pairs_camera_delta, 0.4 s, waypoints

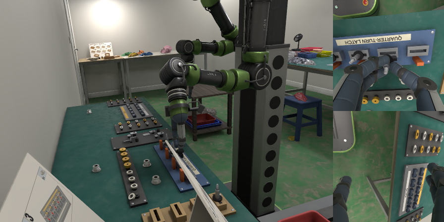R 70 -102 1335, -37 93 8, -81 -27 -52, 126, tips 0 -75 146, 12 74 147, -12 74 147. L 45 107 814, 6 94 34, 13 33 -94, 0, tips 0 10 145, 12 -7 147, -12 -8 147. Base. Camera 450, -6 -95 -31

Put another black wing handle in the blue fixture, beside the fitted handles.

R: position x=+0 y=+0 z=+0 index index_x=+0 index_y=+0 index_z=+0 middle middle_x=+0 middle_y=+0 middle_z=+0 | L: position x=+1 y=+9 z=+3 rotation rx=+0.4 ry=-0.6 rz=+0.1 grip=+1 thumb thumb_x=+0 thumb_y=-1 thumb_z=-1 index index_x=+0 index_y=+1 index_z=-1 middle middle_x=+0 middle_y=+1 middle_z=-1 | base forward=+0 left=+0 turn_left=+0.0
